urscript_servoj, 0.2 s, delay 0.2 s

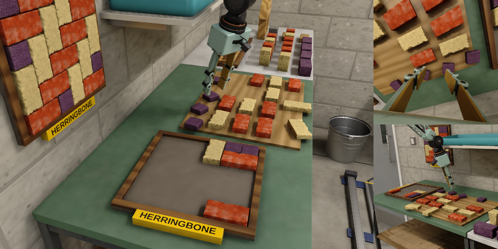R joints 15 38 97 -7 31 21, 876 -253 113, 22 -13 -97, 51 86 1, 66. Torso joints 29. Base. Camera 621 846 622, 27 -81 -52, -95 -32 1
servoj([0.2662, 0.6615, 1.6964, -0.1242, 0.5364, 0.3739])
rq_move(159)
set_torso([0.029])
set_base([0.000, 0.000, 0.0000])

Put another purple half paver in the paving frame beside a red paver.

servoj([0.3262, 0.7267, 1.6350, -0.1875, 0.4867, 0.4478])
set_base([0.000, 0.000, -0.0001])
